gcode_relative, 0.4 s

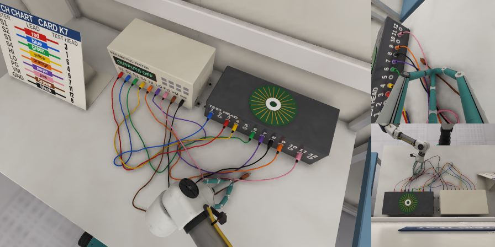R 566 -353 13, 61 -41 -68, -56 39 -74, 0, tips 0 -4 201, 6 2 201, -5 2 201. Base. Camera 386 -288 724, 40 21 -89, 47 -88 0

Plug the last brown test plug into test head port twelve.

G91 G1 X-31.9 Y-0.2 Z-0.2 A0.0 B0.0 C0.0 S8.7
